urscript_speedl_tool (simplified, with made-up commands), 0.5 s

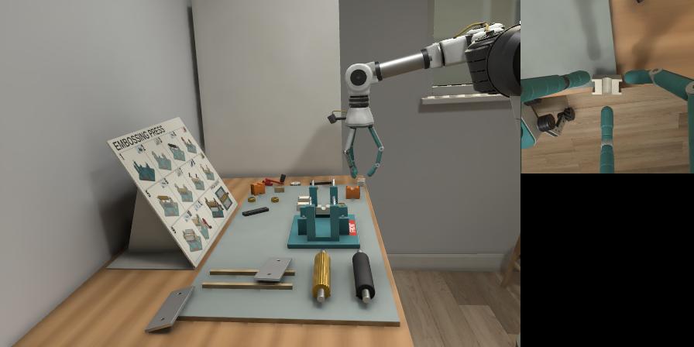R 288 329 1341, 0 100 0, 72 0 69, 45, tips 0 -29 199, 25 14 199, -25 14 200. Base. Camera 379, -1 23 97, 100 6 0

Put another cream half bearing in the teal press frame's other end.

speedl(in_tool([0.001, 0.000, 0.043, 0.00, -0.01, 0.00]), a=5)
rq_move(190)
set_thumb([0.000, 0.000, 0.000])
set_index([0.000, 0.000, 0.000])
set_middle([0.000, 0.000, 0.000])
set_base([0.000, 0.000, 0.000])
